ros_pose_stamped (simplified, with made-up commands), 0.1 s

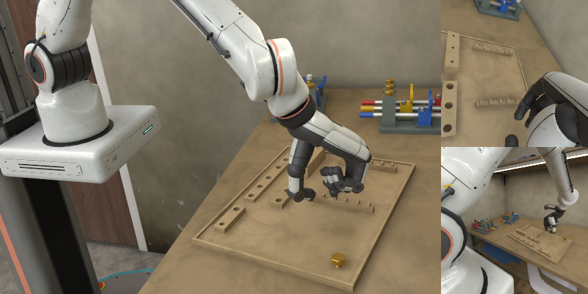R 661 -107 61, -12 -9 -99, 77 63 -15, 16, tips 24 41 154, 24 93 156, 9 62 105, -14 57 94, -30 55 84. Base. Camera 798 -847 541, -36 83 -42, 93 34 -13
pose: {position: {x: 0.6605, y: -0.1073, z: 0.0612}, orientation: {x: -0.428, y: -0.901, z: 0.067, w: 0.036}}
gripper: {position: 0.0157}
thumb: {thumb_x: 0.0241, thumb_y: 0.0406, thumb_z: 0.1544}
index: {index_x: 0.0242, index_y: 0.0931, index_z: 0.1563}
middle: {middle_x: 0.0092, middle_y: 0.0620, middle_z: 0.1054}
ring: {ring_x: -0.0139, ring_y: 0.0572, ring_z: 0.0939}
little: {little_x: -0.0303, little_y: 0.0554, little_z: 0.0845}
base: {forward: 0.0000, left: 0.0000, turn_left: 0.000}

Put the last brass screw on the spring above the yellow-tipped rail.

pose: {position: {x: 0.6735, y: -0.1397, z: 0.0564}, orientation: {x: -0.358, y: -0.932, z: 0.051, w: 0.024}}
thumb: {thumb_x: 0.0242, thumb_y: 0.0405, thumb_z: 0.1544}
index: {index_x: 0.0243, index_y: 0.0932, index_z: 0.1561}
middle: {middle_x: 0.0092, middle_y: 0.0622, middle_z: 0.1056}
ring: {ring_x: -0.0140, ring_y: 0.0572, ring_z: 0.0939}
little: {little_x: -0.0301, little_y: 0.0556, little_z: 0.0844}
base: {forward: 0.0002, left: 0.0001, turn_left: 0.000}
